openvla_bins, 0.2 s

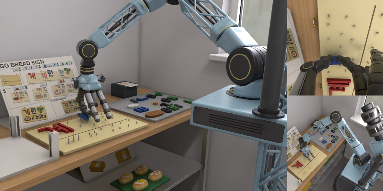R -250 73 1414, -4 97 25, 73 20 -66, 7, tips 0 -17 176, 30 111 168, 0 14 179, -30 109 169. Camera 490, 3 -97 -25

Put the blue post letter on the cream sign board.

129 131 128 126 129 130 0 128 128 128 128 128 128 128 128 128 128 128 128
